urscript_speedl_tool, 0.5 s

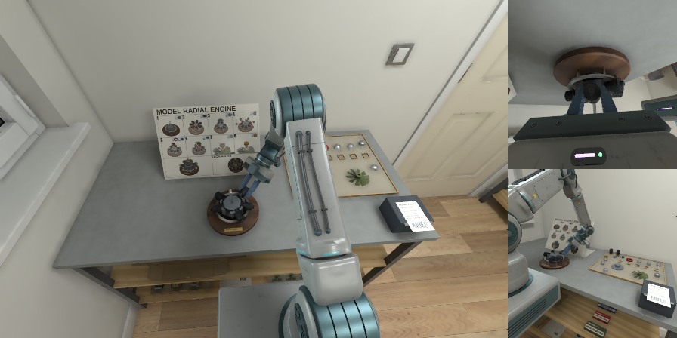R -32 690 510, -51 71 -48, 68 0 -73, 28. Base. Head -5 48. Camera 768, 0 74 67, 100 0 0

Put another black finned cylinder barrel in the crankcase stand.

speedl(in_tool([0.018, 0.000, 0.018, 0.00, 0.00, 0.00]), a=5)
rq_move(252)
set_base([0.000, 0.000, 0.000])
set_head([0.00, 0.00])
